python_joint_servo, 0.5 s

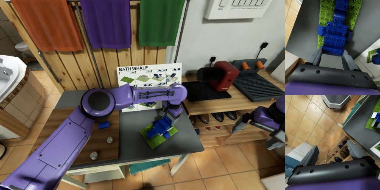R joints 151 95 53 128 43 145 -171, 351 -377 237, 0 0 -100, 50 86 0, 94. L joints 100 -12 65 56 -39 -88 37, 515 -119 77, -1 0 -100, 79 62 0, 62. Torso joints 755. Base. Camera 132 6 635, 71 5 -70, 7 -100 0
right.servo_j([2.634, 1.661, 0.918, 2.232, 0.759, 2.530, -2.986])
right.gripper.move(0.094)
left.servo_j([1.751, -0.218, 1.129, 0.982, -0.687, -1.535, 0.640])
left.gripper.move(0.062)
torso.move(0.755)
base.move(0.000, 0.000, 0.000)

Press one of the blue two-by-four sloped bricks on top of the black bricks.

right.servo_j([2.634, 1.657, 0.913, 2.226, 0.765, 2.520, -2.981])
left.servo_j([1.699, -0.221, 1.126, 0.965, -0.736, -1.511, 0.631])
left.gripper.move(0.052)
